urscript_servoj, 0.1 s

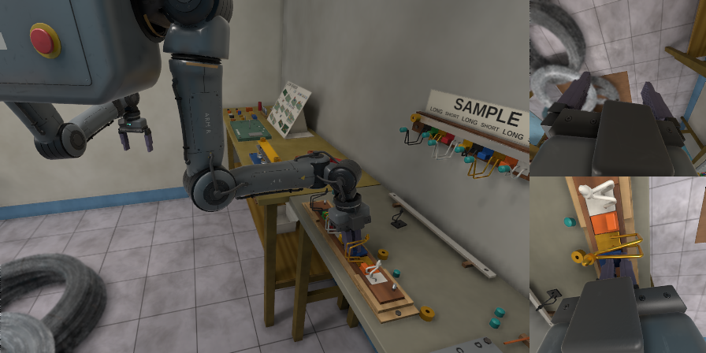R joints -9 -4 53 98 58 -80 46, 120 -592 867, -13 -21 -97, -39 91 -15, 13. L joints 14 -4 7 89 -24 -104 17, 505 239 957, 0 0 -100, 0 -100 0, 94. Torso joints 592. Base. Camera -493 -440 1387, 88 13 -46, 15 -99 0
servoj([-0.1495, -0.0709, 0.9326, 1.7145, 1.0111, -1.3903, 0.8092]) # right
rq_move(220) # right
servoj([0.2434, -0.0696, 0.1297, 1.5607, -0.4194, -1.8143, 0.2991]) # left
rq_move(0) # left
set_torso([0.592])
set_base([0.000, 0.000, 0.0000])

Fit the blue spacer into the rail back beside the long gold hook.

servoj([-0.1512, -0.0703, 0.9322, 1.7088, 1.0114, -1.3946, 0.8087]) # right
rq_move(254) # right
set_base([0.000, 0.000, 0.0002])
